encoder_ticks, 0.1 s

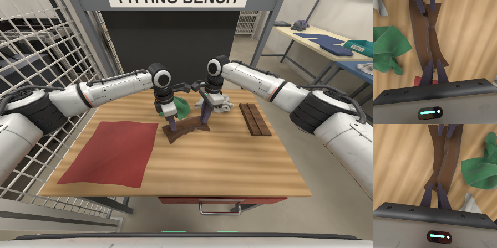R joints 79 15 -79 58 83 -89 -68, 576 -88 918, -3 10 -99, 94 34 0, 16. L joints 80 20 -85 79 82 -85 -12, 526 63 918, 3 -8 -100, -94 -34 0, 13. Torso joints 401. Base. Head 0 49. Camera 148 0 1368, 66 0 -75, 0 -100 0
2952,2214,1144,2709,2988,1036,1280,16,2964,2278,1083,2947,2980,1080,1911,13,401,0,0,2048,2048,2602

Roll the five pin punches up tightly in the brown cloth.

2949,2177,1162,2637,3004,1045,1242,11,2954,2252,1101,2888,2982,1113,1875,10,401,0,0,2048,2048,2601
